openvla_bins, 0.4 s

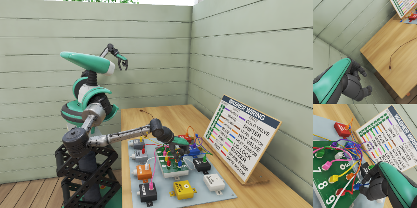R 110 255 846, 17 96 22, 81 -27 52, 0, tips 15 37 124, 16 56 125, 6 44 74, -10 40 66, -22 40 59. L -298 -317 1629, 0 95 31, -100 0 2, 16, tips 15 -25 124, 16 -68 125, 7 -43 74, -10 -40 65, -21 -39 60. Base. Camera 594, 0 -95 -32

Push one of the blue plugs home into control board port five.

128 135 129 128 128 127 0 129 128 128 128 128 129 128 128 127 128 128 125 129 128 127 128 128 128 128 128 128 41 128 128 128 128 128 128 128 128 128 128 128 128 128 128 128 128 128 128
